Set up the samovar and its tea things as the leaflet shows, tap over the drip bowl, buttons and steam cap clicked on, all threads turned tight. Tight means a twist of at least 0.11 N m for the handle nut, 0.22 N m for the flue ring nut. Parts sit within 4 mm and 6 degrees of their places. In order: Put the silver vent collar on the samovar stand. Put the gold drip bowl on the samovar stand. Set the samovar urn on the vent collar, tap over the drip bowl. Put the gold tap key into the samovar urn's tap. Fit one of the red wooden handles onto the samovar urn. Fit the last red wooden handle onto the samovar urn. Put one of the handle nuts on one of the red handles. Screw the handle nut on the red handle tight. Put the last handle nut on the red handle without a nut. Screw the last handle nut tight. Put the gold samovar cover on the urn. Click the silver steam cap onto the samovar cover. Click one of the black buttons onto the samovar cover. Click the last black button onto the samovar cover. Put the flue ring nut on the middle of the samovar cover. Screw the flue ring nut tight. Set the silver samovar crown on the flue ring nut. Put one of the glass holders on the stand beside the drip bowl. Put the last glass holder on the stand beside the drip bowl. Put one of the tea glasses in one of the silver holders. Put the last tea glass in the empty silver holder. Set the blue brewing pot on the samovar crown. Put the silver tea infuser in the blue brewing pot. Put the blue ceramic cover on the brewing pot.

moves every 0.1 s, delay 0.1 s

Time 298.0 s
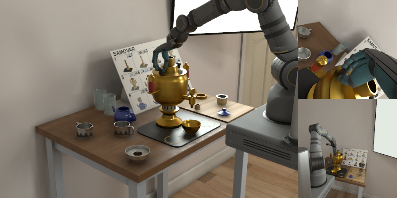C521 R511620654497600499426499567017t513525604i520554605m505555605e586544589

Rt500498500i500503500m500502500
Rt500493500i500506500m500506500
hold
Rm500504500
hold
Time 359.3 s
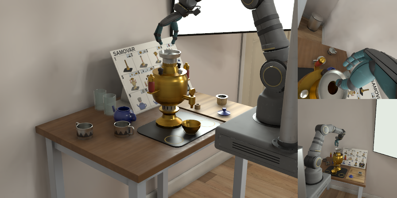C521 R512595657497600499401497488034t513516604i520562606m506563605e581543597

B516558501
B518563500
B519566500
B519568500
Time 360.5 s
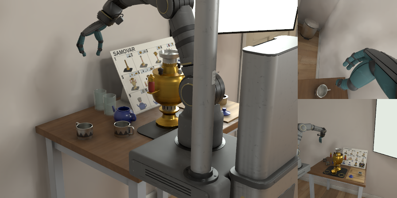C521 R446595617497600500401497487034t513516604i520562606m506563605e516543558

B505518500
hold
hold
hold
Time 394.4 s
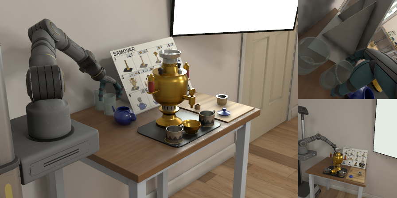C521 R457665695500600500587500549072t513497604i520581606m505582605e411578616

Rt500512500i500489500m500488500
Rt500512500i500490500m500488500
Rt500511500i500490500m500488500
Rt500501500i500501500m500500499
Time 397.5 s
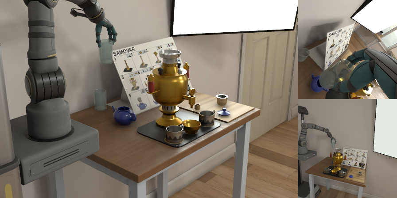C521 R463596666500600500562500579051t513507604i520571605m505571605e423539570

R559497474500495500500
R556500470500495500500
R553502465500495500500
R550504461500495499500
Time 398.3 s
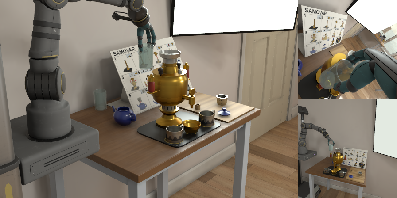C521 R501598641500600501551499586051t513507604i520571605m505571605e430538568

R520527449499492500500
R513535453499491500500
R512545466499490500500
R517551480500490500500e519511534
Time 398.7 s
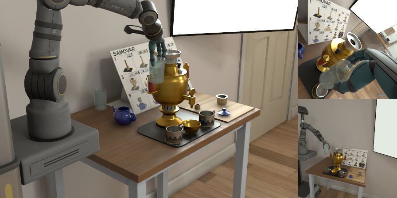C521 R507607625500600500543500590051t513507604i520571605m505571605e432538566

R525554495499490500500
R531553505500491499500
R531554510500492499500t499511499
R527555511500492499500
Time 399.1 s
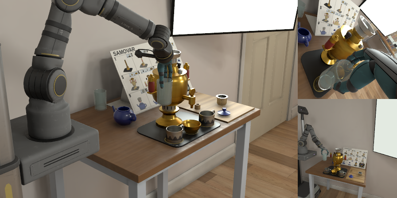C521 R517629621500600500530500595051t513507604i520571605m505571605e446548584

R519553510500493500500
R511548507500494500500e527529518
R505531504
R501514502500498499500
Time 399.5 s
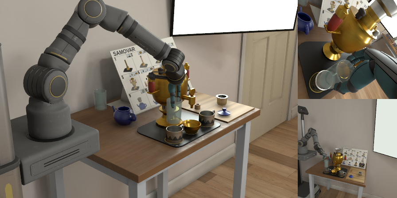C521 R524648624500600500522501597051t512508604i520571605m505571605e456558591

hold
hold
hold
hold
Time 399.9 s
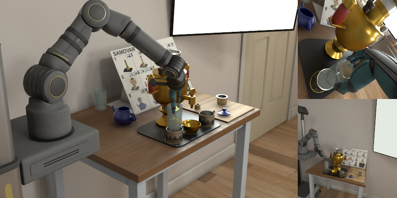C521 R524650625500600500521500598051t512508604i520571605m505571605e457559591

Rt501511499
hold
R500499500
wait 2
R500500501501500500500
R500502501
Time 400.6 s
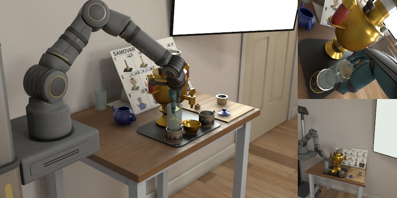C521 R524649625501600500521500598051t512508604i520571605m505571605e456559591

R500503501501500499500
R500504501
R500506500
R500510500
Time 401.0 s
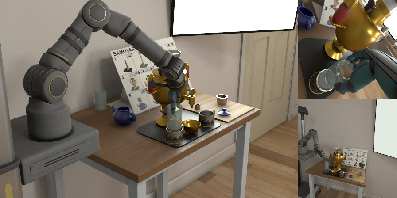C521 R524651625501600501521499598051t512508604i520571605m505571605e457559592

R500519500
R500526500
R501525500
R501519500t502511499i499495500
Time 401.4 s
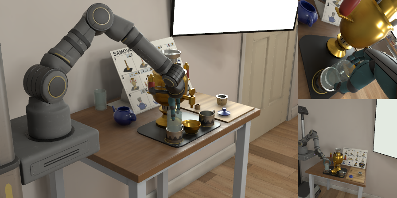C521 R523658625501600501521499598051t512508604i520571605m505571605e459562593

R500510499
hold
hold
R500500500
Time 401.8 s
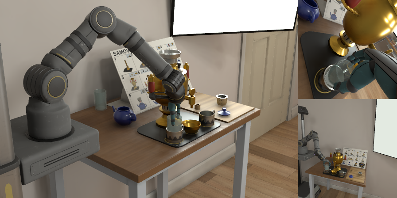C521 R524662625502600501521499598051t514508604i520571605m505571605e461564593

hold
Rt500508500i500496500m500496500
Rt500503500i500499500m500499500
Rt500499500i500501500m500501500
Rt500499500i500502500m500501500
Rt500498500i500502500m500502500
Rt500498500i500503500m500503500
Rt500494500i500505500m500506500
R500500500t500493500i500506500m500507500
hold
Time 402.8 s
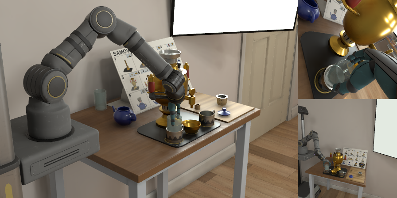C521 R524662625501600501521499598061t513503604i520576605m505576605e461564593

Rt499497500
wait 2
R500497500
R499486499500499500500
R495474498t500499500i500502500m500502500
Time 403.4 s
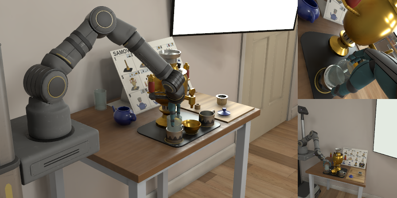C521 R523662625501600501521499598069t513498604i520580605m505580605e461564593

R478470491500496500500
R459474485500494500500e471468486
R444481484500493501500
R438487488500493501500
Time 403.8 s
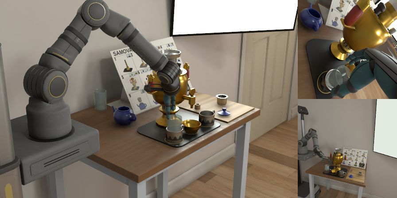C521 R514652622502600501516498599072t513497604i520582605m505582605e451553588

R435491495500493501500
R436492504499493501500
R440493518499493501500
R445494531499493501500
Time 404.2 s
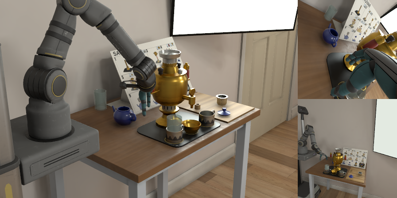C521 R493648620502600501509498600072t513497604i520582605m505582605e442545580

R450496541500493501500
R452497545500493501500
R452498544500494501500
R449498541500494500500
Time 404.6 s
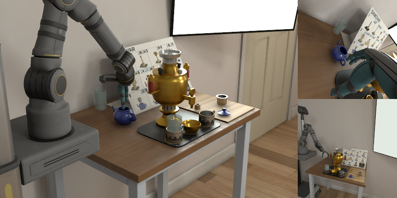C521 R474647633501600501500499600072t513497604i520582605m505582605e434541577

R446499536500494500500
R444499533500494500500
R446501535500494501500
R450502539501493501500
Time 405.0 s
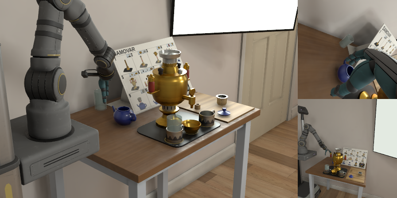C521 R451646649501600500492500600072t513497604i520582605m505582605e428541579

R461503548501493501500e488512529
R473503556501493500500
R484504562500494500500
R493505564500494500500
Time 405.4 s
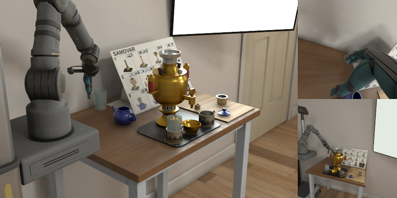C521 R437648667501600500483500599072t513497604i520582605m505582605e424547591

R501506565501494500500
R507507566501494500500
R514510564501494500500
R518512561501493500500
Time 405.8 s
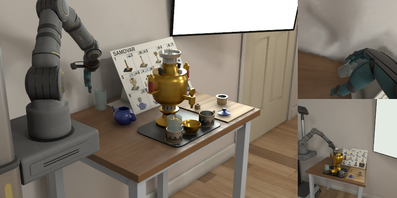C521 R436650688500600500477500597072t513497604i520582605m505582605e423557603

R522516551501494500500
R521518540501494500500
R515513523
R509506510
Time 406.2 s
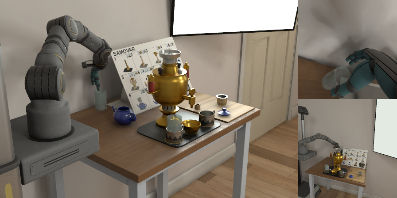C521 R443656709500600499468501595072t513497604i520582605m505582605e429581618

hold
hold
hold
hold
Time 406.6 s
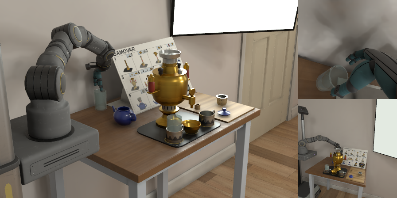C521 R444657710500600500467500595072t513497604i520582605m505582605e429582618

hold
R502499498
hold
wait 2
R501508500
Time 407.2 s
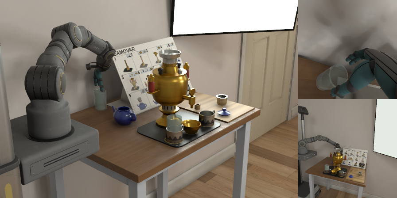C521 R444657710500600501467500595072t513497604i520582605m505582605e429581618

R502516501500499501500
R502520501
R501517500
R501510499
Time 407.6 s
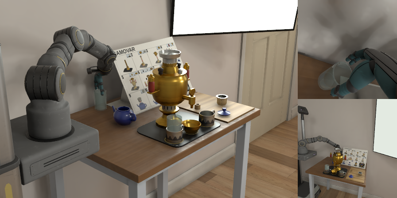C521 R444662711500600500467500594072t513497604i520582605m505582605e431585619

hold
hold
Rt500504500i500496500m500497500
Rt500510500i500491500m500491500
Rt500513500i500487500m500488500
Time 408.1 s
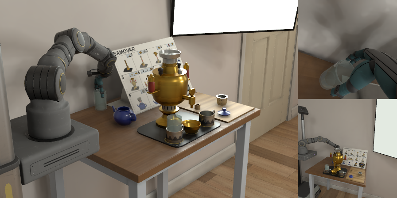C521 R444665710500600500467499594071t513498604i520581605m505581605e431586619

Rt500513500i500487500m500488500
Rt500512500i500488500m500488500
Rt500504500i500499500m500501500
Rt501509500i499499500m500500499
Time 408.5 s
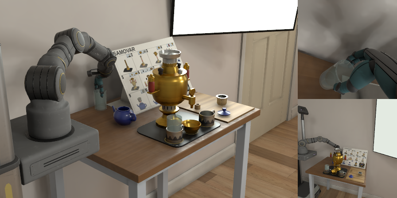C521 R444665710500600500467499594051t512506604i520570605m505570605e431586619

Rt501514499i499497500m500499499
Rt501513499m500496499
Ri500493499m500494499
hold
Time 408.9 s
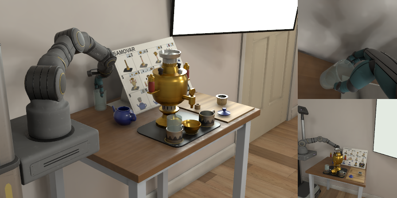C521 R444664710500600500467499594051t513508604i520572605m505572605e431586619

Ri499492500
Ri499493500m500495500
hold
R500499498
R500496493e494491498
R499492486
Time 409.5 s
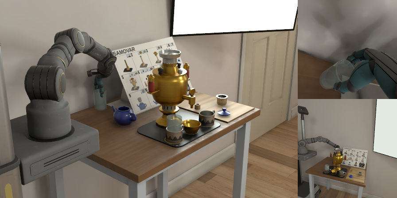C521 R444665710500600500467499594051t513508604i520571605m505571605e431585619

R497492474
R496495465
R495498461
R495499465499500500500
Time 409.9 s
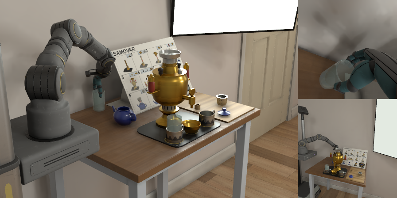C521 R443663703500600501467499594051t513508604i520571605m505571605e429576616

R497499476
hold
hold
hold
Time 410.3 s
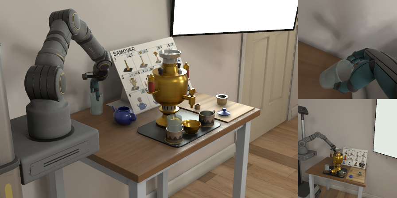C521 R442663693500600500467500594051t513508604i520571605m505571605e430568612

hold
B500498502
B498492509
B496482520
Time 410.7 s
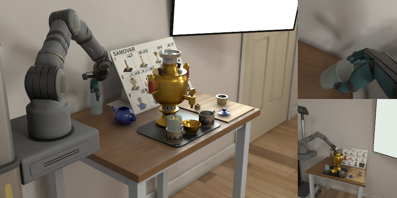C521 R442663693500600500466500594051t513508604i520571605m505571605e430568611

B494471532
R501498498 B492462542
B490454552
B490447560
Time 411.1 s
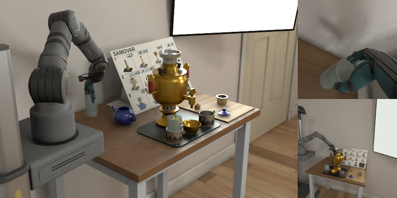C521 R436663686500600500459500591051t513508604i520571605m505571605e431568604

B489440566
B488436571
B488433575
B488431578
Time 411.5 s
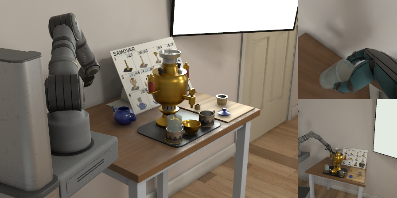C521 R424663668500600500442500582051t513508604i520571605m505571605e435568587

B488430578
B488431576
B489435572
B489440568
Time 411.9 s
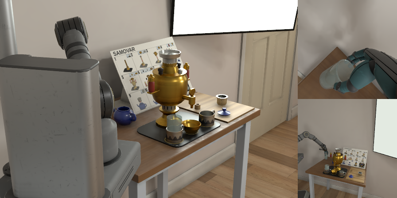C521 R415662645500600500425500566051t513508604i520571605m505571605e444568568

B490445562
B491452554
B492460544
B493470534
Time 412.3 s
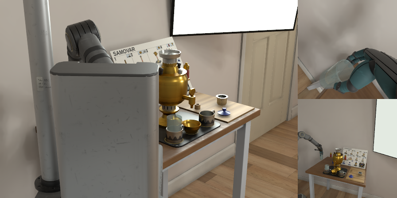C521 R412662625500600500414500552051t513508604i520571605m505571605e454568555

B495479523
B498489512
B500494507
B503491512
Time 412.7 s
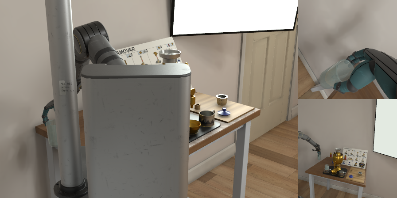C521 R412662617500600500411500545051t513508604i520571605m505571605e459568550

B506482522
B509472534
B511463545
B514455555
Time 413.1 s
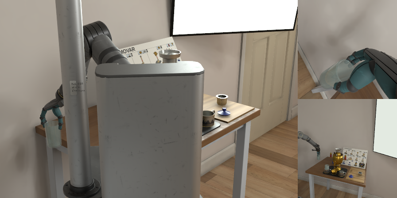C521 R411663614500600500408500539051t513508604i520571605m505571605e463568550

B517448563
B520442570
B522438576
B523436579
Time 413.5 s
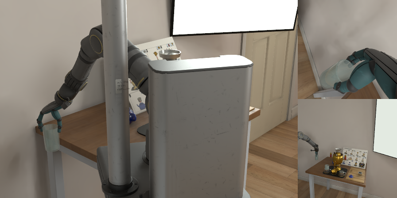C521 R411662604500600500402500520051t513508604i520571605m505571605e476568553

B523435581
B523435581
B522436579
B521439575
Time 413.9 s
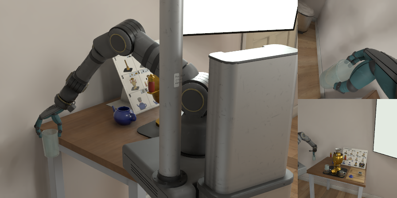C521 R413662594500600500400500499051t513508604i520571605m505571605e486568557

B519443569
B517449562
B514456553
B512464543
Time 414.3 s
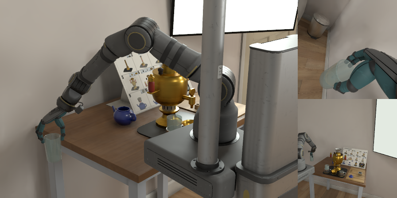C521 R417662585500600500403500476051t513508604i520571605m505571605e498568565

B509473533
B505483522
B502493510
hold
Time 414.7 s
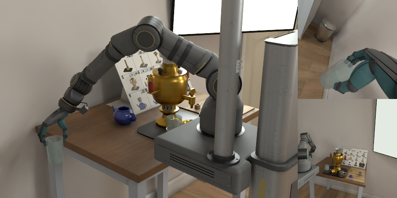C521 R419663582500600500405500468051t513508604i520571605m505571605e500568568

hold
hold
hold
R501479501500502500500
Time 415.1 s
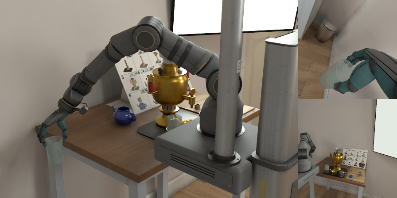C521 R419663581500600500405500468051t513508604i520571605m505571605e500568568

R501458501500504500500
R503441502500506500500
R505437503500506500500
R506436504500507500500
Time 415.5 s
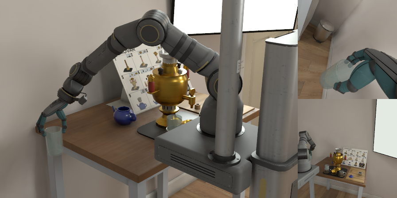C521 R420648582500600500404500473051t513508604i520571605m505571605e507559564

R508436505500507500500
R510436506500507500500e524478487
R513437508500507500500
R516438510500507499500
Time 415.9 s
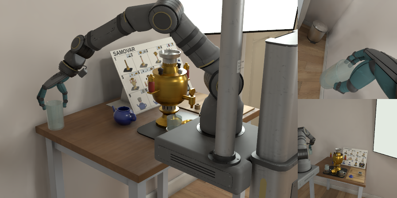C521 R422625583499600500402499482051t513508604i520571605m505571605e516550559

R519439512499507499500
R523441514499506500500
R526443516500506500500
R530446518500507500500
